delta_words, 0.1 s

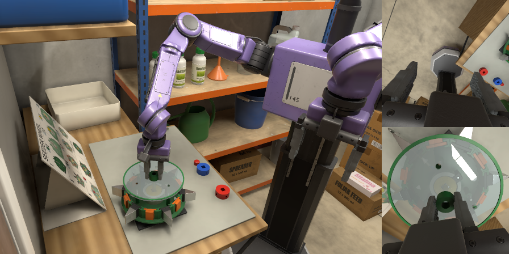R -76 626 725, 0 100 0, 100 0 -3, 30. L 282 348 466, 0 100 0, -79 0 61, 94. Base. Camera 770, 4 52 85, 100 -7 0

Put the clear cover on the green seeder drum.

R right 1 down 1 near 1 tipaway 0 close 30 L right 0 B500500500
